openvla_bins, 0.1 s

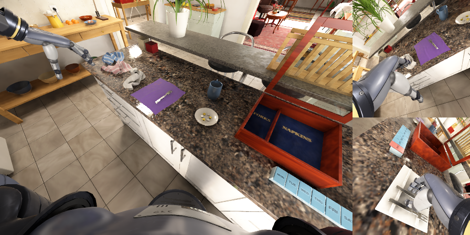R 724 355 310, 0 61 79, -60 -63 49, 27, tips 15 25 124, 21 67 126, 4 68 126, -13 68 121, -28 70 109. L -373 -181 438, 0 62 79, -60 63 -49, 96, tips 15 12 123, 21 -106 124, 4 -106 125, -13 -107 122, -28 -104 102. Base. Head 6 52. Camera 485, 0 -62 -78

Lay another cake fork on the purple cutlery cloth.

128 128 128 128 128 128 57 128 132 129 128 122 128 128 123 128 128 125 128 128 124 128 128 128 128 128 128 128 255 128 128 128 128 128 128 128 128 128 128 128 128 128 128 128 128 128 128 128 128
